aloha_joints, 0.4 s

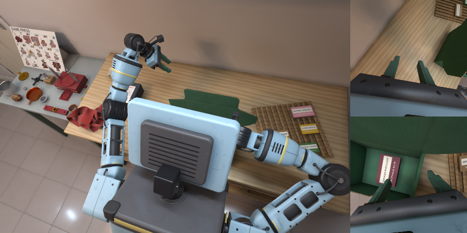R joints 135 46 -82 130 -91 86 60, 444 -138 129, 33 16 -93, 42 -91 -1, 93. L joints 129 23 -51 43 -91 101 -45, 691 214 251, 19 -52 -83, -94 -34 0, 46. Torso joints 330. Base. Camera 68 -144 1034, 41 27 -87, 30 -94 -15
[2.257, 0.403, -0.882, 0.757, -1.590, 1.765, -0.794, 0.42, 2.359, 0.805, -1.428, 2.264, -1.580, 1.507, 1.051, 0.84, 0.330, 0.000, 0.000, 0.000]

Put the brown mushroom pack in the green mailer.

[2.254, 0.404, -0.882, 0.759, -1.590, 1.765, -0.794, 0.42, 2.299, 1.152, -1.371, 2.255, -1.408, 1.428, 0.323, 0.79, 0.331, 0.000, 0.000, 0.000]
